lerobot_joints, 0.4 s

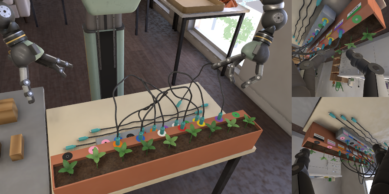R joints 110 82 -106 120 -62 7 -5, 506 -327 243, 35 35 -87, -71 70 0, 126, tips 0 -75 145, 23 100 131, 0 74 146, -23 102 129. L joints 109 52 -119 77 -49 33 -17, 674 306 244, 25 -49 -84, 82 57 -9, 22, tips 0 21 145, 23 -103 129, 0 -19 146, -23 -102 129. Torso joints 750. Base. Camera 1162 -278 711, -70 32 -64, 36 93 7
{"right_j1.pos": 110.1, "right_j2.pos": 82.0, "right_j3.pos": -106.1, "right_j4.pos": 120.1, "right_j5.pos": -62.1, "right_j6.pos": 7.2, "right_j7.pos": -4.9, "right_grip.pos": 100, "right_thumb_x.pos": 0.0, "right_thumb_y.pos": -74.6, "right_thumb_z.pos": 145.1, "right_index_x.pos": 23.0, "right_index_y.pos": 100.2, "right_index_z.pos": 131.3, "right_middle_x.pos": 0.0, "right_middle_y.pos": 74.2, "right_middle_z.pos": 146.3, "right_ring_x.pos": -23.0, "right_ring_y.pos": 102.4, "right_ring_z.pos": 129.4, "left_j1.pos": 109.0, "left_j2.pos": 51.5, "left_j3.pos": -118.5, "left_j4.pos": 76.6, "left_j5.pos": -49.3, "left_j6.pos": 33.0, "left_j7.pos": -17.5, "left_grip.pos": 17, "left_thumb_x.pos": 0.0, "left_thumb_y.pos": 20.6, "left_thumb_z.pos": 145.0, "left_index_x.pos": 23.0, "left_index_y.pos": -102.7, "left_index_z.pos": 129.1, "left_middle_x.pos": 0.0, "left_middle_y.pos": -18.9, "left_middle_z.pos": 146.5, "left_ring_x.pos": -23.0, "left_ring_y.pos": -102.4, "left_ring_z.pos": 129.3, "t1.pos": 749.8, "forward.pos": 0.0, "left.pos": 0.0, "turn_left.pos": 0.0}

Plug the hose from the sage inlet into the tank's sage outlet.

{"right_j1.pos": 108.1, "right_j2.pos": 77.8, "right_j3.pos": -105.3, "right_j4.pos": 126.2, "right_j5.pos": -61.5, "right_j6.pos": 1.5, "right_j7.pos": 7.3, "right_grip.pos": 83, "right_thumb_x.pos": 0.0, "right_thumb_y.pos": -61.3, "right_thumb_z.pos": 145.0, "right_index_x.pos": 23.0, "right_index_y.pos": 102.2, "right_index_z.pos": 129.4, "right_middle_x.pos": 0.0, "right_middle_y.pos": 58.0, "right_middle_z.pos": 146.7, "right_ring_x.pos": -23.0, "right_ring_y.pos": 102.4, "right_ring_z.pos": 129.5, "left_j1.pos": 107.1, "left_j2.pos": 47.1, "left_j3.pos": -118.8, "left_j4.pos": 71.1, "left_j5.pos": -51.0, "left_j6.pos": 41.9, "left_j7.pos": -19.4, "left_grip.pos": 17, "left_thumb_x.pos": 0.0, "left_thumb_y.pos": 20.5, "left_thumb_z.pos": 145.1, "left_index_x.pos": 23.0, "left_index_y.pos": -103.1, "left_index_z.pos": 129.1, "left_middle_x.pos": 0.0, "left_middle_y.pos": -19.2, "left_middle_z.pos": 147.2, "left_ring_x.pos": -23.0, "left_ring_y.pos": -102.2, "left_ring_z.pos": 128.6, "t1.pos": 749.8, "forward.pos": 0.1, "left.pos": -0.1, "turn_left.pos": 0.0}
